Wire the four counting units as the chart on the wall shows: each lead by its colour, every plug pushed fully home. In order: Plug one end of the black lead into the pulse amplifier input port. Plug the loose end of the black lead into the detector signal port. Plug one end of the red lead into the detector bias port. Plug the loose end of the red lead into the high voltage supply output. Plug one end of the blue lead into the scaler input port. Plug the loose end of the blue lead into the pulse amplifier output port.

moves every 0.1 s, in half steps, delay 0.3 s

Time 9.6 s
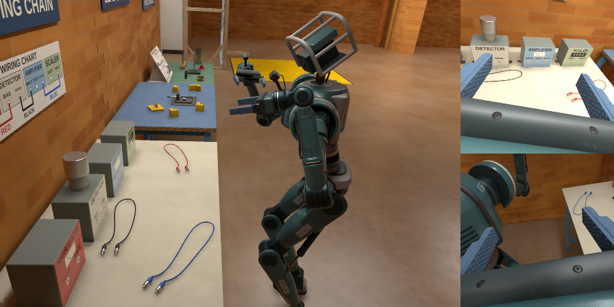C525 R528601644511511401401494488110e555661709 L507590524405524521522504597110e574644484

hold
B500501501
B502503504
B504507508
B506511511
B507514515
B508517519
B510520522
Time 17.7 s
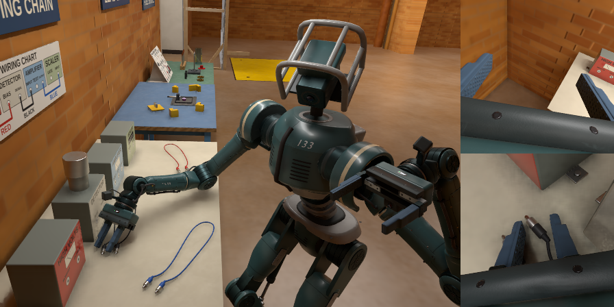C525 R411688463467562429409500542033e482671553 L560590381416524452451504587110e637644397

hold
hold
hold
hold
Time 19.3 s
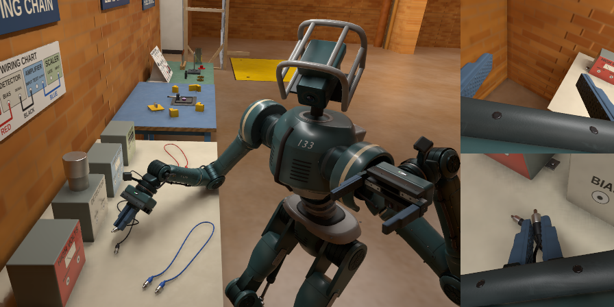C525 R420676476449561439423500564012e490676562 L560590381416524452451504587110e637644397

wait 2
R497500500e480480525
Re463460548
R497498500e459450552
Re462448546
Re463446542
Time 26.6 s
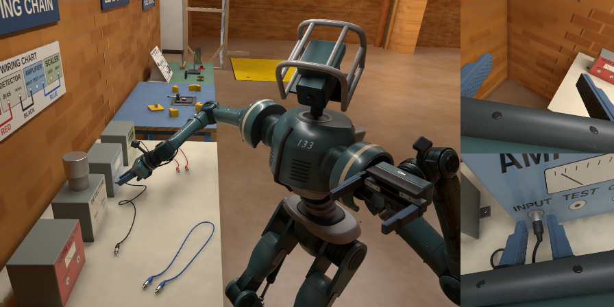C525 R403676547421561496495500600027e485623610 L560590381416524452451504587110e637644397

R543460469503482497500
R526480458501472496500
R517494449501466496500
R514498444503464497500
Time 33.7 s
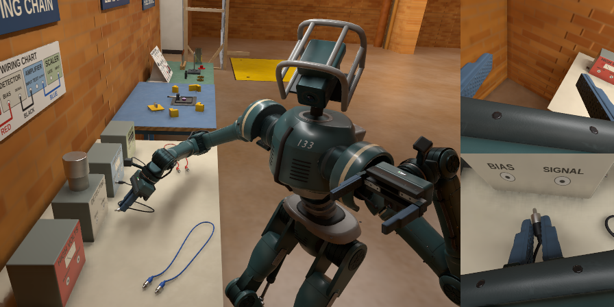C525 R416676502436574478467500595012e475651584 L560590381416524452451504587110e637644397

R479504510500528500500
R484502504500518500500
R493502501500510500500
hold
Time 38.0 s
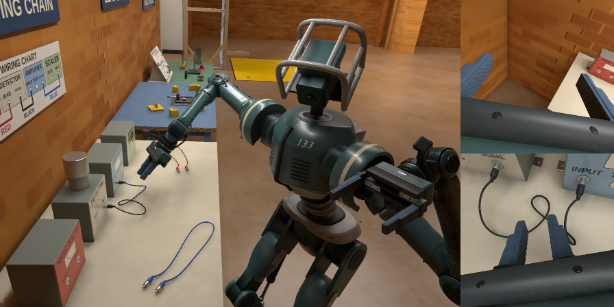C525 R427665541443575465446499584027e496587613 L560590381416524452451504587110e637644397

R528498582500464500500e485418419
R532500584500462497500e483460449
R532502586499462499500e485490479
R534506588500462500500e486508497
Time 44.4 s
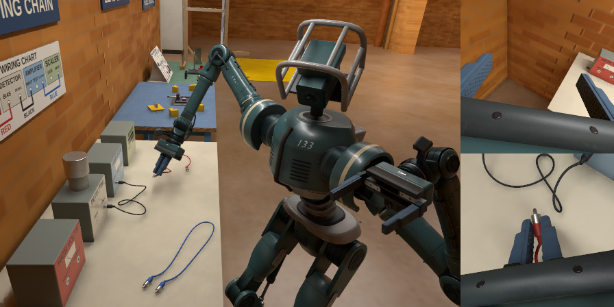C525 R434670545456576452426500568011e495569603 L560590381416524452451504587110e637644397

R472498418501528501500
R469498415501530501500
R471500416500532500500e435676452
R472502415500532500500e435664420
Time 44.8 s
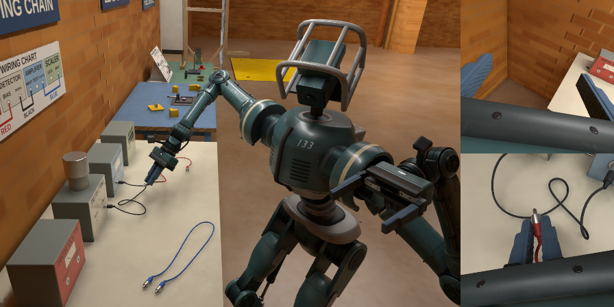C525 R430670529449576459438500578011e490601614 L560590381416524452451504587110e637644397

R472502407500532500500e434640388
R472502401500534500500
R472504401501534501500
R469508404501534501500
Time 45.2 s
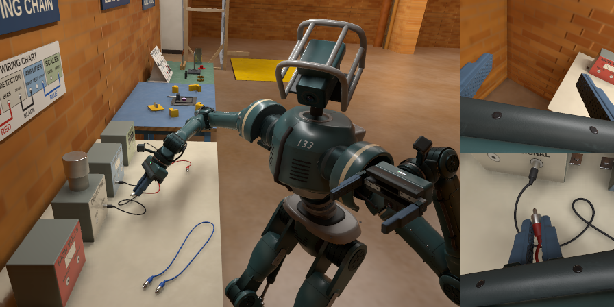C525 R423670507440576474461501592011e476636597 L560590381416524452451504587110e637644397

R466516423500530500500
R463526449500526500500e478502418
R461534474500522500500e480484452
R462532490500518500500e485482473
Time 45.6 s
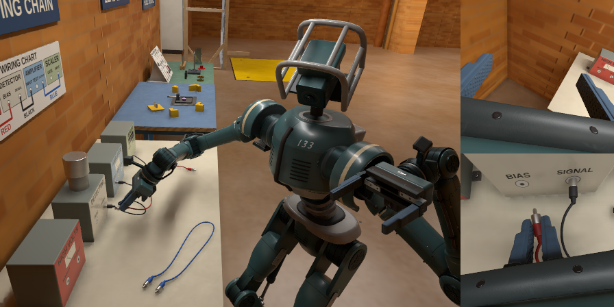C525 R416672488436576489484500599011e467650567 L560590381416524452451504587110e637644397

R477524500500510500500e492490489
R493510501
hold
hold
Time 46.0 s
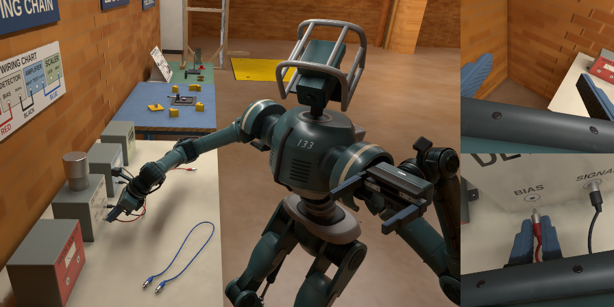C525 R410677485435576497495500600011e464647560 L560590381416524452451504587110e637644397

hold
hold
hold
hold
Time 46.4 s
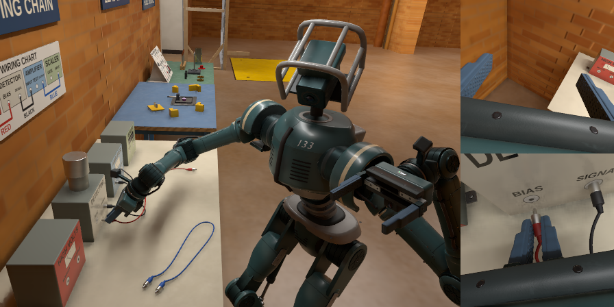C525 R410677486434575497495500600011e464647560 L560590381416524452451504587110e637644396

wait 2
R496498499
R489498497
R486498497
R484500499
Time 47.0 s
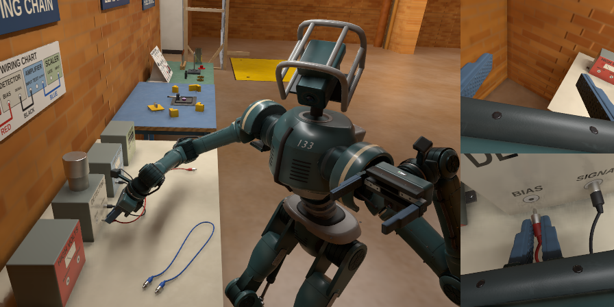C525 R409677486435576497495500600011e464647560 L560590381416524452451504587110e637644396

R482500498
R482500498
R480500500
R480500500
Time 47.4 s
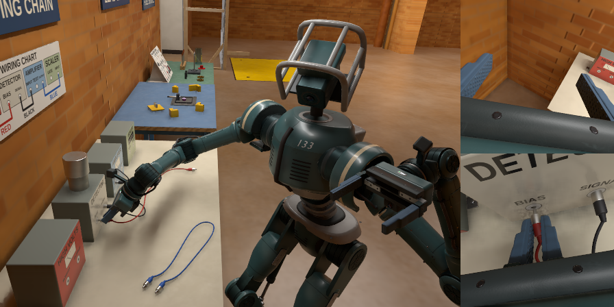C525 R406677485435576497495500600011e464646559 L560590381416524452451504587110e637644396

R480502500
R486502500
R496500501
R503500500
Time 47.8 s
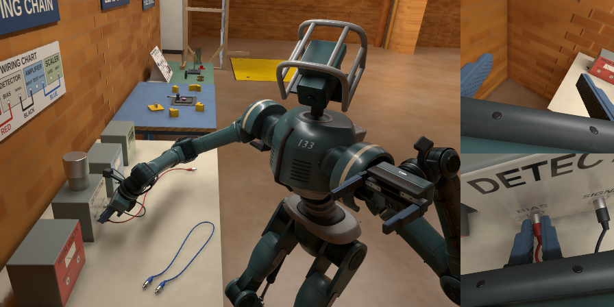C525 R404677485435576497495500600011e463646558 L560590381416524452451504587110e637644396

R504500501
hold
hold
hold
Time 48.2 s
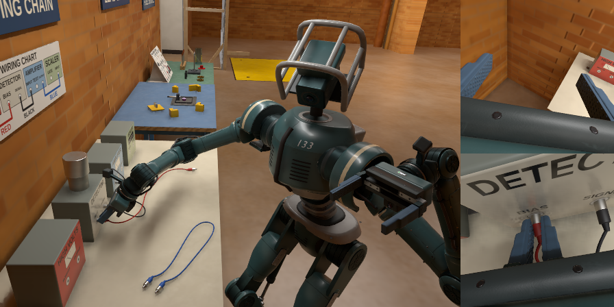C525 R404677485434575497495500600011e463646558 L560590381416524452451504587110e637644396

hold
hold
hold
hold
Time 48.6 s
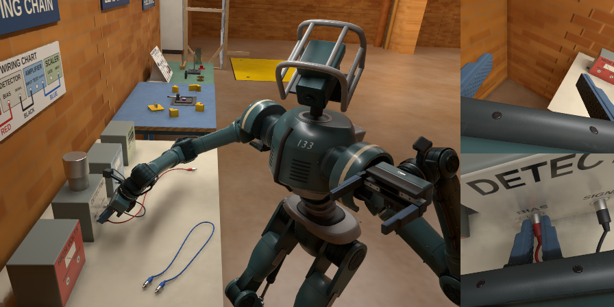C525 R404677485434575496495500600011e463646558 L560590381416524452451504587110e637644396

hold
hold
hold
hold
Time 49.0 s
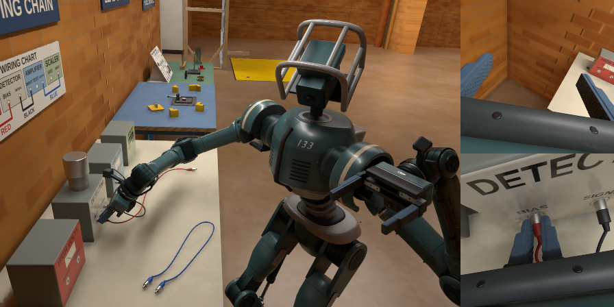C525 R404677485434575496495500600011e463646558 L560590381416524452451504587110e637644396

hold
hold
hold
hold
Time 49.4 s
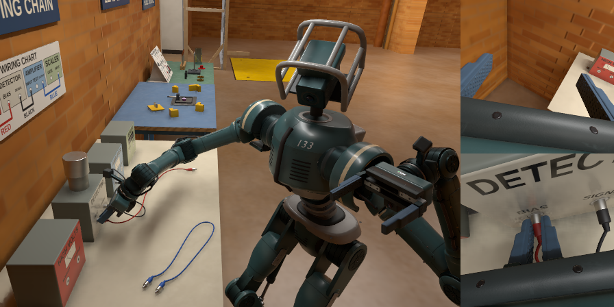C525 R404677485434575496495500600011e463646558 L560590381416524452451504587110e637644396

hold
hold
hold
hold
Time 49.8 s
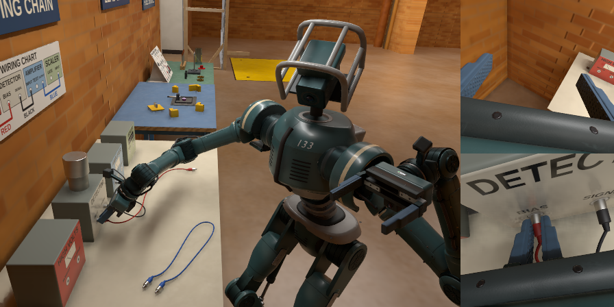C525 R404677485434575496495500600011e463646558 L560590381416524452451504587110e637644396

hold
hold
hold
hold
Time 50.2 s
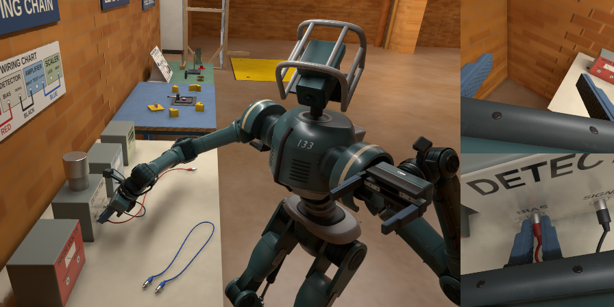C525 R404677485434575496495500600011e463646558 L560590381416524452451504587110e637644396

hold
hold
hold
hold
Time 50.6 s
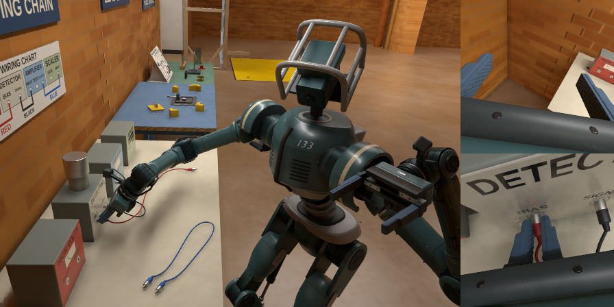C525 R404677485434575496495500600011e463646558 L560590381416524452451504587110e637644396

hold
hold
hold
hold
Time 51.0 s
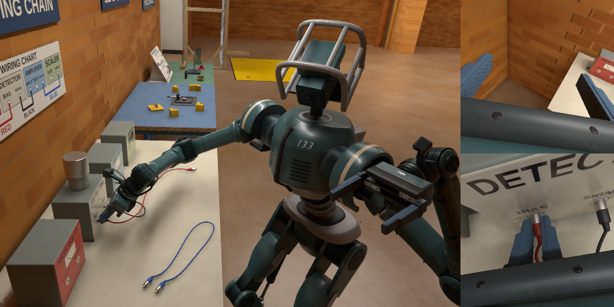C525 R404677485434575496495500600011e463646558 L560590381416524452451504587110e637644396

hold
hold
hold
hold
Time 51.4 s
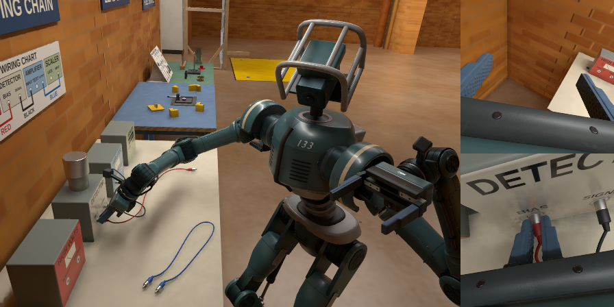C525 R404677485434575496495500600011e463646558 L560590381416524452451504587110e637644396

hold
R504500501500502500516
hold
R503498500501500499500
R500500500
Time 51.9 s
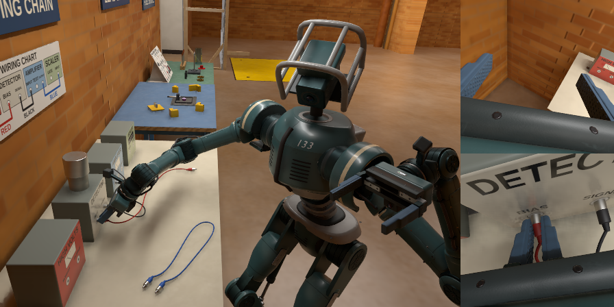C525 R404677485434575496495500600011e463646558 L560590381416524452451504587110e637644396

R508490500
R524474502
R541454507e490472521
R555444516500496500500e490464532
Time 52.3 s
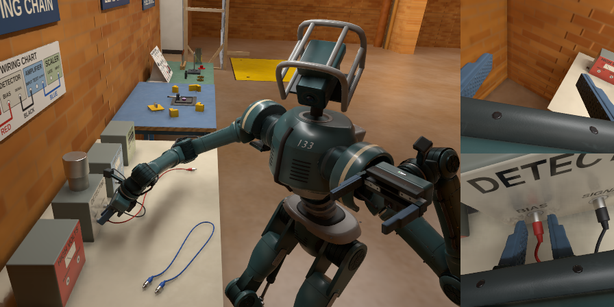C525 R405677485435576497495500600027e463646558 L560590381416524452451504587110e637644396

R556450531500488500500
R549468547501476499500
R542484560500466497500
R538492567500462497500
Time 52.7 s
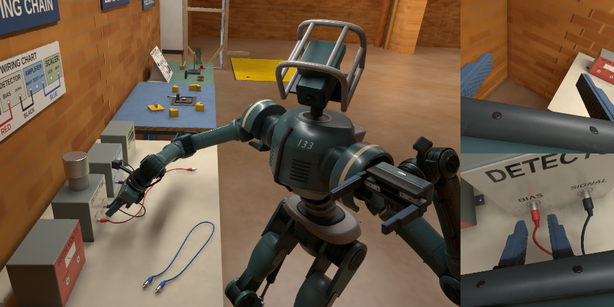C525 R415667488434575495493500600027e462641565 L560590381416524452451504587110e637644397

R538496569501462499500
R538496569501462499500
R539494568501462499500
R539494568503462497500
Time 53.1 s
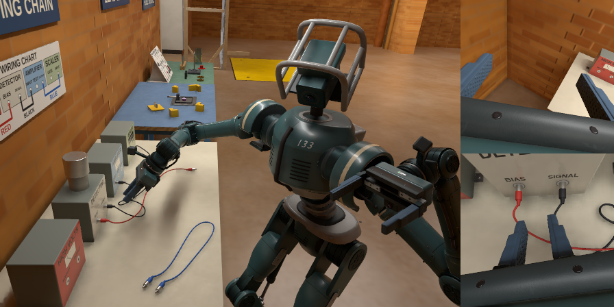C525 R425663503439576478465500594027e469633589 L560590381416524452452504587110e637644397

R541494569501464496500
R541494569500464497500
R541496569500462497500
R539496568500464497500
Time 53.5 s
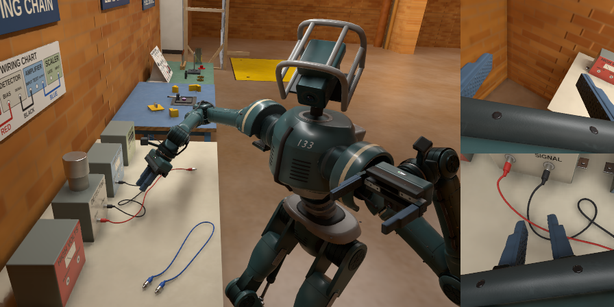C525 R432662516447577464443499582027e484615610 L560590381416524452451504587110e637644397

R532494558501470499500
R524496544501476499500
R514498528500484500500
hold
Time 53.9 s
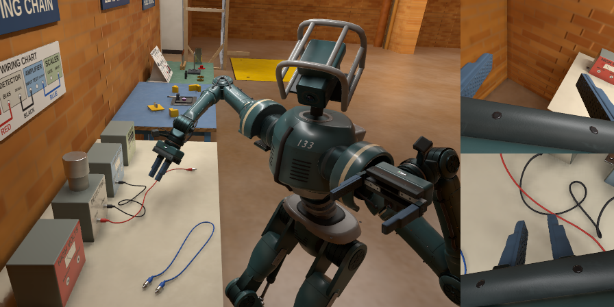C525 R441661531459578452424500565027e502592618 L560590381416524452451504587110e637644397

R501500501
hold
hold
R501500507500492500500
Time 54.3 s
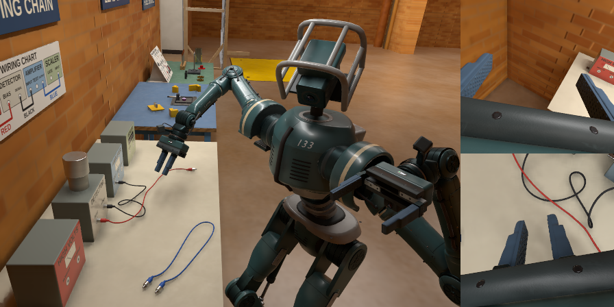C525 R443660536464578449418500557027e507589619 L560590381416524452451504587110e637644397

R504502516501482499500
R507504527501474499500
R508504531501468499500
R508502534500464500500
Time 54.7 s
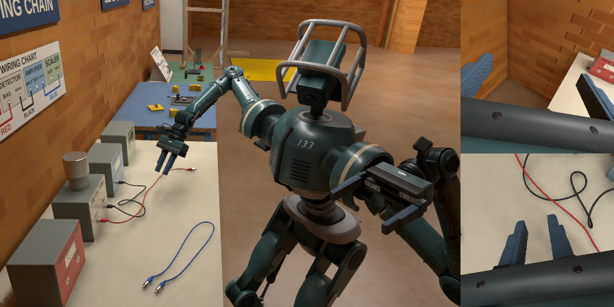C525 R443660538467578447415500552027e508589619 L560590381416524452451504587110e637644397

R508502534500462500500
R508504534500462500500
R510504533501464499500
R510504535501464499500
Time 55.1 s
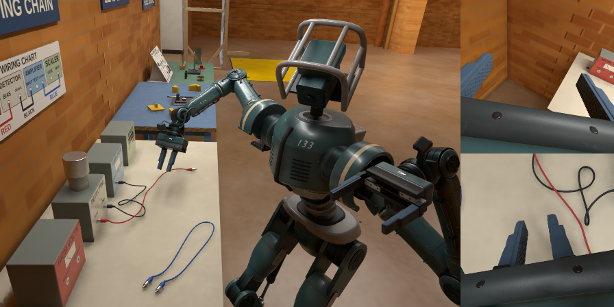C525 R445661545482578441404500529027e511593622 L560590381416524452452504587110e637644397

R508504537501462501500
R508504537500462500500
R510506535501464499500
R510506535501464499500
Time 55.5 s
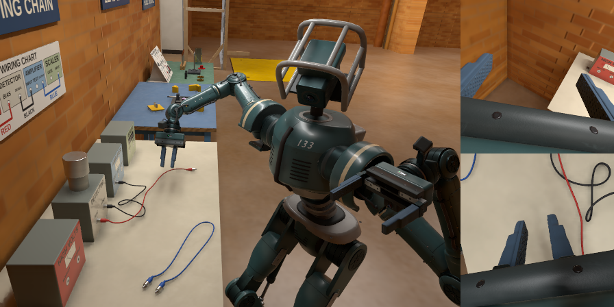C525 R447662553499579438400500501027e511597623 L560590381416524452451504587110e637644397

R508506537503464500500
R507506538501464501500
R508508540500464500500
R508508540501464499500
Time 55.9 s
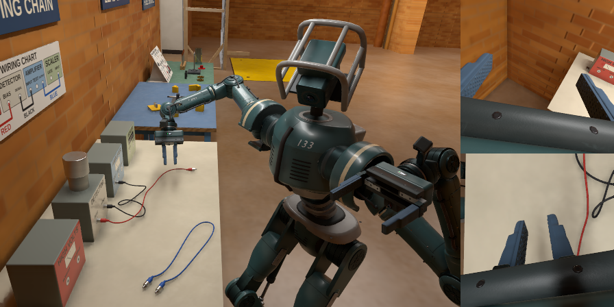C525 R449663561516579441403500474027e507599622 L560590381416524452451504587110e637644397

R508508540503464500500
R508510540501464501500
R508510540500464500500
R507510541500464500500
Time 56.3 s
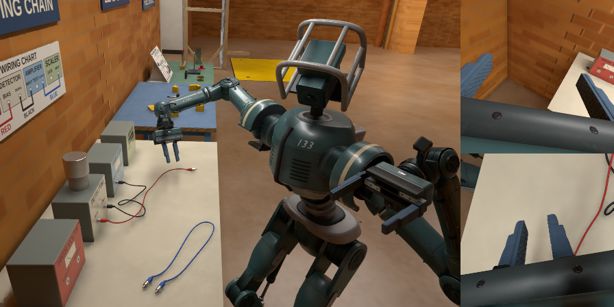C525 R451665570531580448414500449027e503602621 L560590381416524452451504587110e637644397

R507510541501464501500
R507512541501464501500
R507512541503464500500
R505512540503464500500
